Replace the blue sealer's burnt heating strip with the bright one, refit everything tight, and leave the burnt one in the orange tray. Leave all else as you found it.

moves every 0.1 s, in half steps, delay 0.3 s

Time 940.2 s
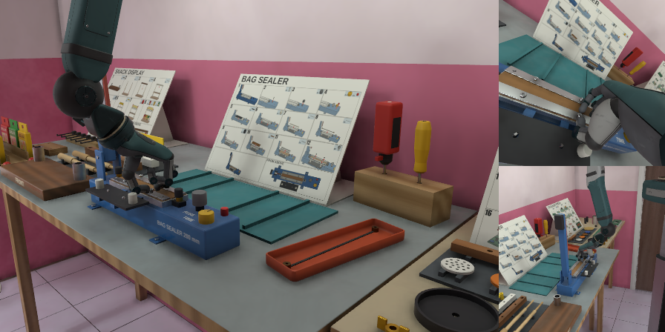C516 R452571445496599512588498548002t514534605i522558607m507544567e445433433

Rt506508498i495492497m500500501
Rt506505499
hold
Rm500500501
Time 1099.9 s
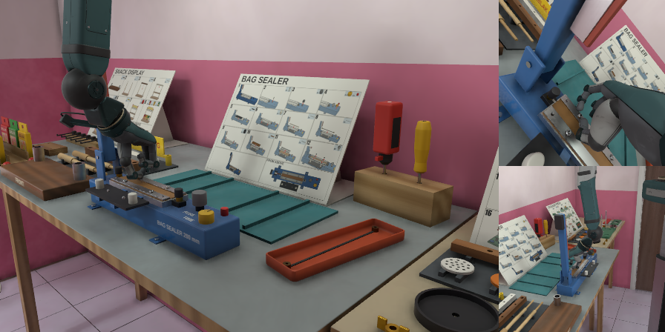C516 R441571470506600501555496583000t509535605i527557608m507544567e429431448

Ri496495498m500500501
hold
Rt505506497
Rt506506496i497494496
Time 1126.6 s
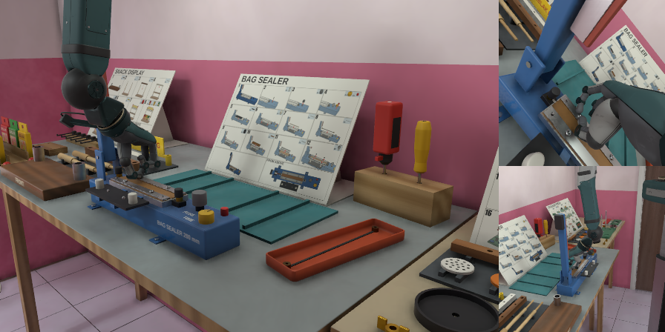C516 R441571470506600501555496583000t514538606i526553608m507545570e429431448

hold
hold
Rt505510494
hold
Rm500500501
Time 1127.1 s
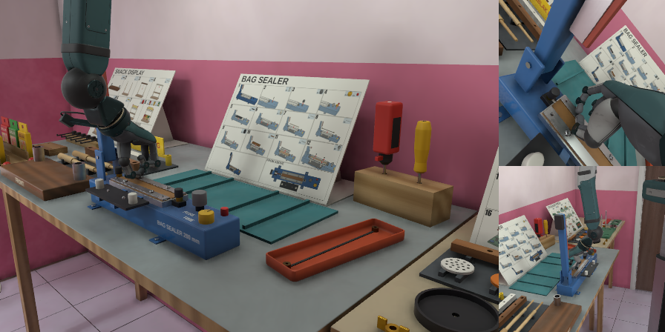C516 R441570470506600501555496583000t519537607i526552608m507545571e429431448

Rt502499499i493502500
Rt502497499i492505500
Rt502496500i493506500
Rt499497500i499504500
Rt495498500i505502500
Rt491500500i509499500
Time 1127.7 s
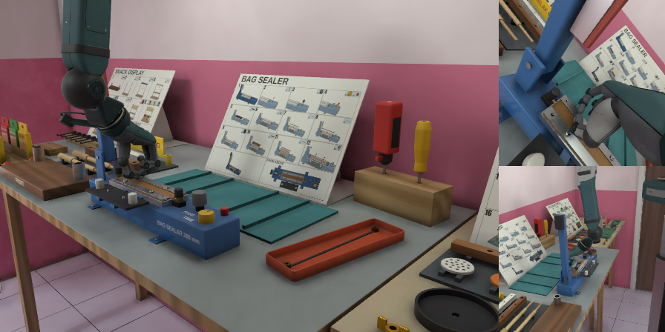C516 R441570470506600501555496583000t521536606i521555609m507545572e429431448

Rt491501500i508498500
Rt495503500i504496499
Rt501507498i498492497
Rt505511497i494489496
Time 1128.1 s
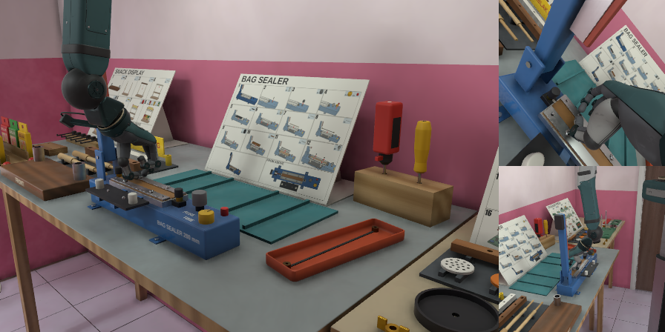C516 R441571470506600501555496583003t518533606i523559609m507545572e429431448

Rt508509497i494490495
Ri495492496
Rt506508496
hold
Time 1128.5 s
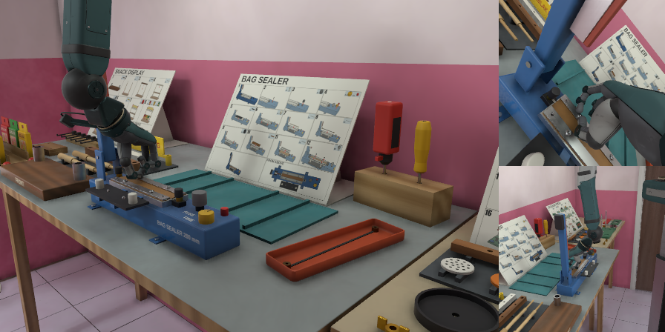C516 R441571470506600501555496583000t514537606i526553607m507545572e429431448

Rt504509495
Rt505509495
Rt505510494
Ri498490494
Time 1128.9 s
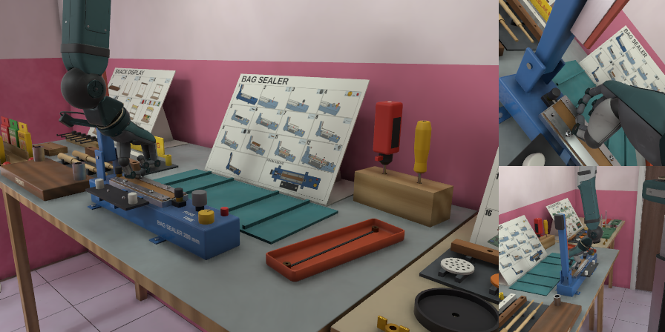C516 R441570470507600501555496583000t518537607i523554609m507545572e429431449

hold
Rt501510495i497492495
Rt501505496i495497497
Rt502499499i494503499
Rt503496499i496504499
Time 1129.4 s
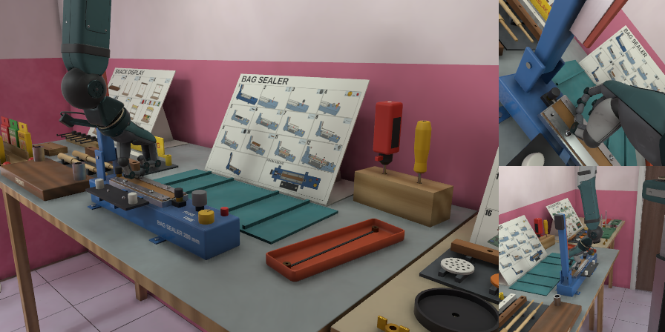C516 R441570470506600501555496583000t521537607i525553609m507545572e429431448

Ri498504500
Rt499497500i501503500
Rt496499500i503501500
Rt495500500i504500500
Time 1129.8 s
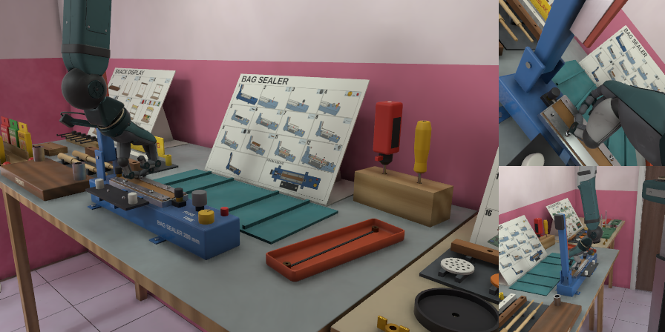C516 R442571470506600501555496583000t522536606i519556608m507545572e429431448

Rt501500500i499500500
Rt500500501i498501500m500499501
Rt499499500i497502499m499499502
Rm499499502
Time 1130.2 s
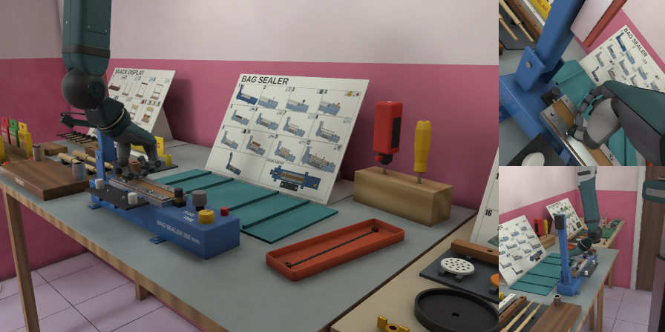C516 R441571470506600501555496583003t519533606i521559609m507545572e429431448

R500494500
R500486500t499500500i499501500m500500501
R500478500
R500472500
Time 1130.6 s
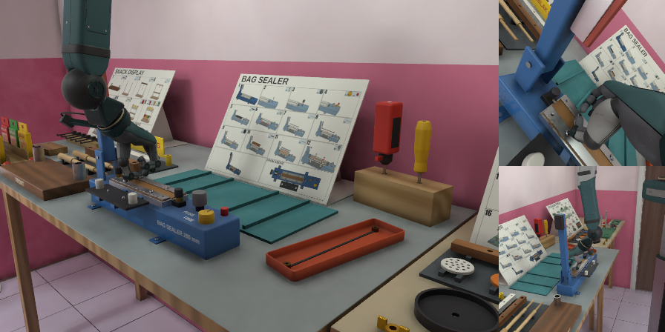C516 R441571470506600501555496583004t518533606i519560608m506543574e429431448

R498466492
R495462480500504500500
R494462463499506503500
R494460450500510504500
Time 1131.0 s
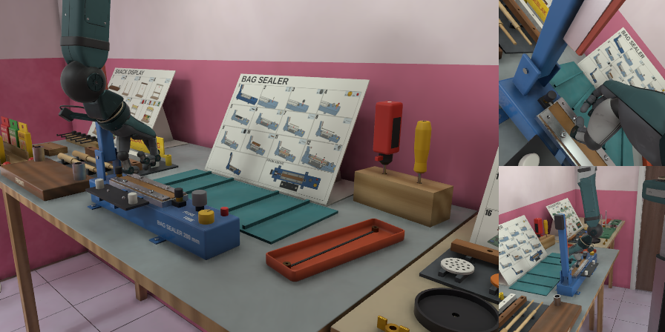C516 R441567470507600501555496583004t518533606i518561608m506543574e429427448

R495462443500514504500
R497464437500516504500
R496466435500516504500
R499466436500516504500
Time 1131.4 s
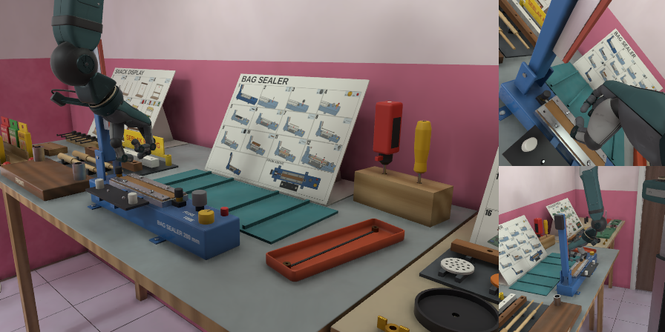C516 R440558462505600500560497580004t518533606i518561608m506543574e431417445

R498472444500516504500
R499476452500514504500
R500484467499510503500
hold
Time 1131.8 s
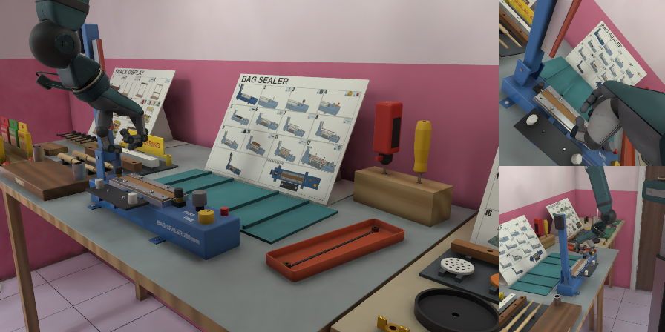C516 R439551451502600500568498573004t518533606i518561608m506543574e434413440

R500500496
hold
hold
Rt500499502i500501502m500500501
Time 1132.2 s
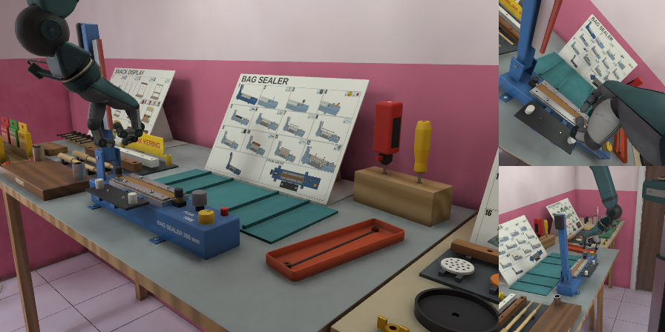C516 R439548444500600500573500568004t518533606i518561608m506543574e437410437

Rt500492509i498512512m500500511
Rt501478517i497527517m498514534
Rt501462516i500538514m497545548
Rt498464508i505530505m498554538
Rt498478501i505517499m498545518
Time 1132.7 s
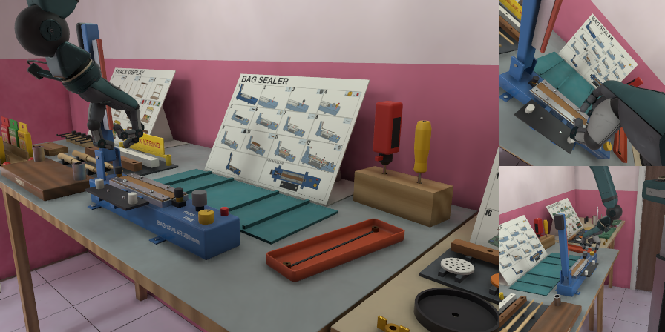C516 R439548444500600500573500568018t518525615i516573620m506544587e437410437

Rt497490498i504506498m501522502
Rt498495499m501513500
Rt499497499
Rm500506500
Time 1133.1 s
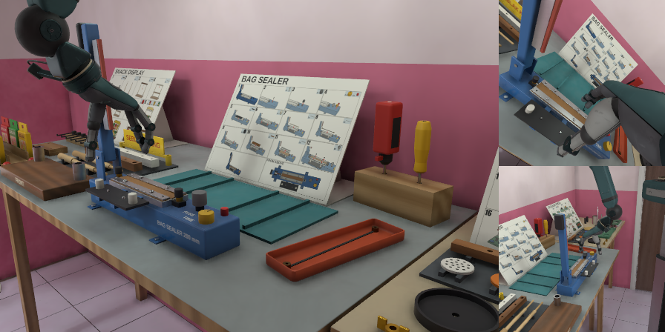C516 R439548444500600500573500569092t517491624i520602625m503596626e437410437

hold
hold
hold
hold
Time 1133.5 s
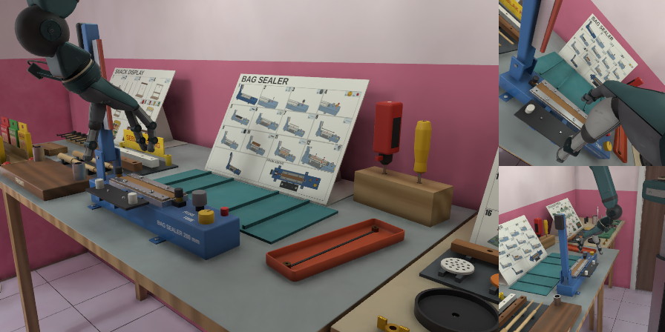C516 R439548444500600500573500569096t515488623i521602626m504606626e437410437

hold
hold
hold
hold
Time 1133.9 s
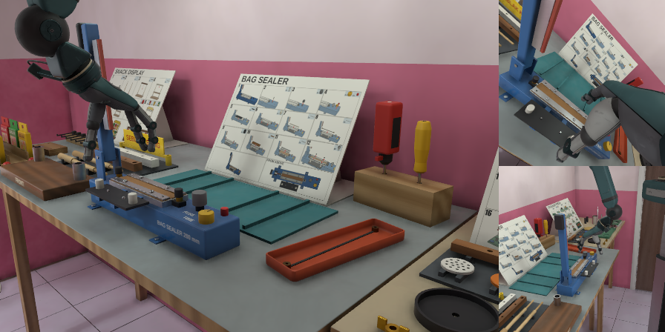C516 R439548444500600500573500569096t515488623i521602626m504606625e437410437

hold
hold
hold
hold
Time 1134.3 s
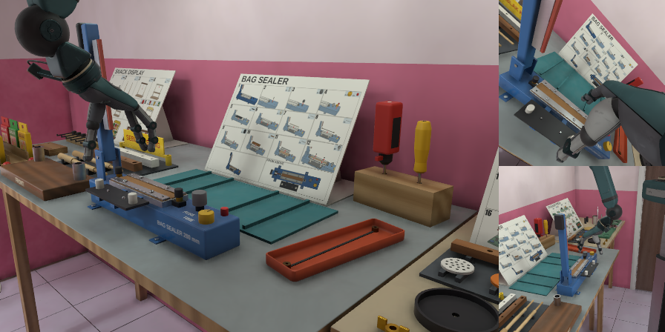C516 R439548444500600500573500569096t515488623i521602626m504606625e437410437

done
